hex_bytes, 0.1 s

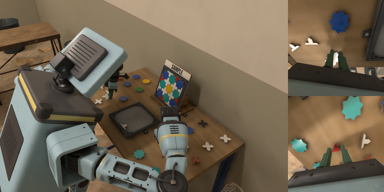R 103 838 705, 0 100 0, 94 0 34, 30. L -204 828 1092, -21 98 0, 21 5 -98, 15. Base. Camera 878, 0 60 80, 100 0 0

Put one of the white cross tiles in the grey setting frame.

800800800800800800BA788590A7CF7E384E774EB0800800800
